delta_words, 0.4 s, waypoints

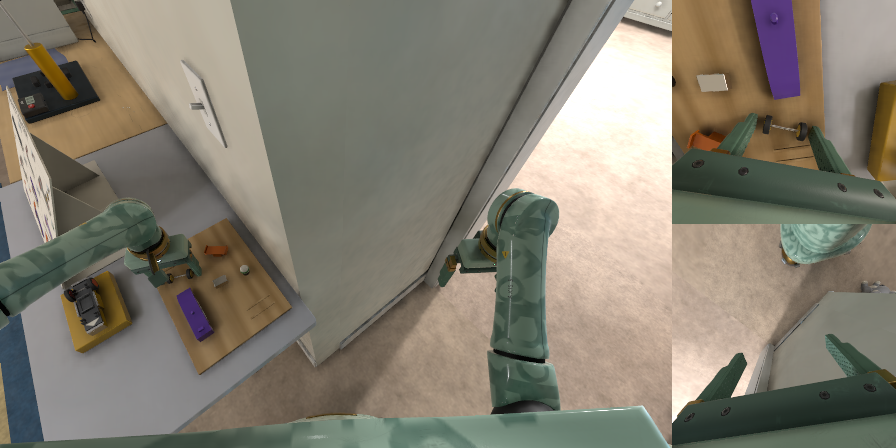R 279 570 276, 0 100 0, -100 0 -5, 110. L -363 636 318, 0 100 1, -96 0 -27, 72. Base. Camera 660, 0 81 59, 100 0 0

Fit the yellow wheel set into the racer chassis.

R right 0 L right 0 tipaway 0 close 32 B500500500
